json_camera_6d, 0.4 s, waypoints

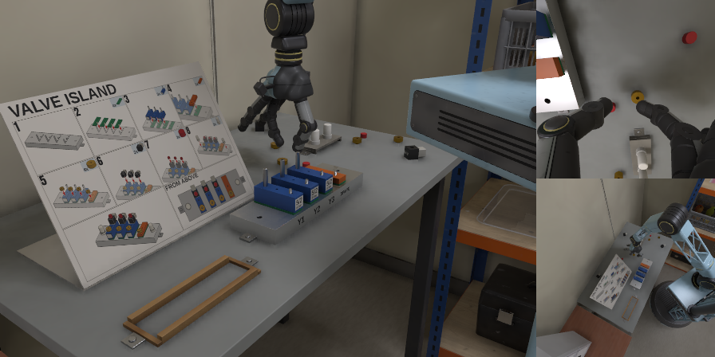R 45 -89 1209, 1 92 39, -69 -28 66, 34, tips 0 -31 176, 30 124 157, 0 26 177, -30 123 159. Base. Camera 460, -1 -92 -39
{"arm": {"position": [0.045, -0.089, 1.209], "rotation": [-0.720, 0.276, -0.636, -0.693, -0.279, 0.664], "gripper": 0.034, "thumb": [0.000, -0.031, 0.176], "index": [0.030, 0.124, 0.157], "middle": [0.000, 0.026, 0.177], "ring": [-0.030, 0.123, 0.159]}, "base": [0.000, 0.000, 0.000]}

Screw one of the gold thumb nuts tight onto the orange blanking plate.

{"arm": {"position": [0.036, -0.088, 1.227], "rotation": [-0.728, 0.267, -0.631, -0.685, -0.286, 0.670], "gripper": 0.037, "thumb": [0.000, -0.031, 0.176], "index": [0.030, 0.126, 0.157], "middle": [0.000, 0.029, 0.178], "ring": [-0.030, 0.125, 0.157]}, "base": [0.001, 0.000, 0.000]}
